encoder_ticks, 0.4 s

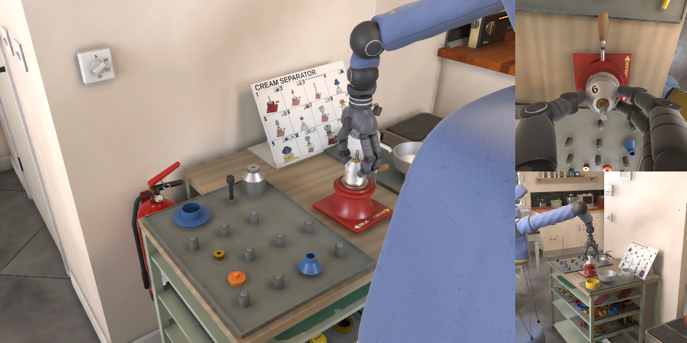R joints 115 35 -122 113 -68 12 -26, 707 -184 164, 0 0 -100, -98 -20 0, 52, tips 0 -38 177, 15 37 178, -15 37 178. Torso joints 664. Base. Camera -289 521 849, 80 -33 -51, -39 -92 -3
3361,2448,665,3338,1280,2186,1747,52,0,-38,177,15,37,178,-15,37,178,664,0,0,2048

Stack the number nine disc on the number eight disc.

3356,2449,665,3338,1283,2180,1747,56,0,-40,177,15,39,178,-15,39,178,664,0,0,2048
